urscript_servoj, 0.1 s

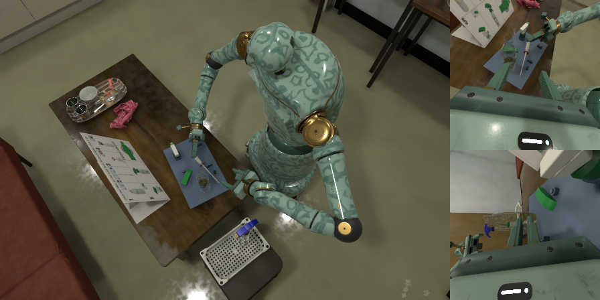R joints 39 44 -59 96 -34 14 -48, 536 -93 596, 51 82 -27, 17 -40 -90, 11. L joints 75 74 -85 134 -114 24 -19, 453 142 732, 32 -76 -57, -92 -38 0, 62. Torso joints 122. Base. Camera 632 549 1866, -17 -42 -89, -89 45 -4
servoj([0.6728, 0.7705, -1.0281, 1.6699, -0.5955, 0.2427, -0.8332]) # right
rq_move(230) # right
servoj([1.3013, 1.2990, -1.4762, 2.3446, -1.9907, 0.4245, -0.3231]) # left
rq_move(110) # left
set_torso([0.122])
set_base([0.000, 0.000, 0.0000])

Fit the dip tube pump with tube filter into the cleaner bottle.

servoj([0.7458, 0.8080, -1.1245, 1.7387, -0.5977, 0.1234, -0.7647]) # right
rq_move(255) # right
